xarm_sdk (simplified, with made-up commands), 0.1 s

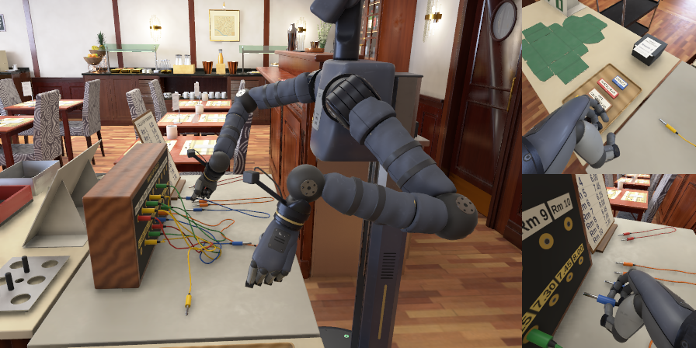R 546 -217 76, 50 18 -85, 5 -98 -18, 2, tips 17 35 106, 18 57 108, 6 46 62, -11 43 56, -22 42 50. L 302 446 189, 26 -50 -82, -31 -85 42, 11, tips 18 -29 107, 18 -66 107, 6 -43 74, -10 -41 66, -21 -39 60. Camera 294 1161 635, -1 -95 -31, -100 0 1
right.set_servo_cartesian([546.0, -217.4, 75.8, -168.1, -30.3, -3.3])
right.set_gripper_position(17)
right.move_thumb(17.3, 34.5, 105.8)
right.move_index(18.3, 57.2, 107.8)
right.move_middle(6.5, 45.6, 62.0)
right.move_ring(-10.5, 42.6, 55.5)
right.move_little(-22.2, 42.3, 50.4)
left.set_servo_cartesian([301.6, 446.2, 188.5, 152.9, -22.3, -8.9])
left.set_gripper_position(97)
left.move_thumb(17.5, -28.6, 106.5)
left.move_index(17.5, -65.8, 107.4)
left.move_middle(6.4, -43.2, 74.2)
left.move_ring(-9.7, -40.6, 65.6)
left.move_little(-21.4, -38.8, 59.6)

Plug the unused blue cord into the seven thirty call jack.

right.set_servo_cartesian([542.3, -205.9, 85.3, -157.7, -28.6, -7.9])
right.set_gripper_position(2)
right.move_thumb(18.3, 42.5, 101.8)
right.move_index(20.3, 48.2, 102.8)
right.move_middle(6.5, 45.3, 62.8)
right.move_ring(-10.5, 43.5, 55.6)
right.move_little(-21.6, 42.0, 50.7)
left.set_servo_cartesian([301.8, 446.0, 188.7, 153.0, -22.3, -9.0])
left.set_gripper_position(98)
left.move_thumb(17.6, -28.7, 106.5)
left.move_index(17.6, -64.9, 107.3)
left.move_middle(6.4, -43.3, 74.4)
left.move_ring(-9.7, -40.6, 65.7)
left.move_little(-21.2, -38.8, 59.6)
